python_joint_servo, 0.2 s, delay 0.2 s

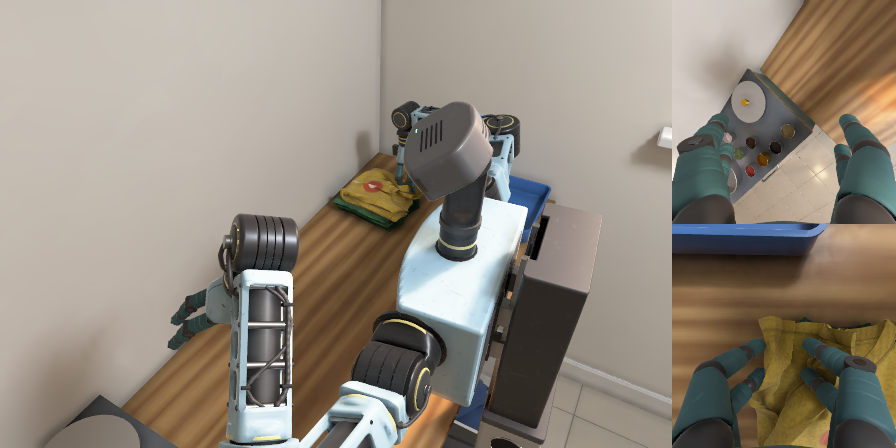R joints 67 93 -76 77 94 -89 -102, 337 -609 66, -14 5 -99, 7 100 4, 38, tips 18 -27 131, 19 27 131, -19 27 131, -19 -27 131. L joints 171 81 -108 127 120 -115 85, 298 310 401, 42 3 -91, -75 -56 -37, 112, tips 19 66 131, 19 -66 131, -19 -66 131, -19 67 131. Torso joints 623. Base. Camera -82 653 987, 37 -68 -63, -89 -45 -4
right.servo_j([1.164, 1.621, -1.334, 1.352, 1.636, -1.555, -1.774])
right.gripper.move(0.038)
right.move_thumb(0.018, -0.027, 0.131)
right.move_index(0.019, 0.027, 0.131)
right.move_middle(-0.019, 0.027, 0.131)
right.move_ring(-0.019, -0.027, 0.131)
left.servo_j([2.976, 1.416, -1.878, 2.222, 2.086, -2.008, 1.482])
left.gripper.move(0.112)
left.move_thumb(0.019, 0.066, 0.131)
left.move_index(0.019, -0.066, 0.131)
left.move_middle(-0.019, -0.066, 0.131)
left.move_ring(-0.019, 0.067, 0.131)
torso.move(0.623)
base.move(0.000, 0.000, 0.000)

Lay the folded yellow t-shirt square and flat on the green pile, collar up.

right.servo_j([1.161, 1.634, -1.334, 1.391, 1.632, -1.547, -1.745])
right.gripper.move(0.051)
right.move_thumb(0.018, -0.034, 0.131)
right.move_index(0.019, 0.034, 0.131)
right.move_middle(-0.019, 0.034, 0.131)
right.move_ring(-0.019, -0.034, 0.131)
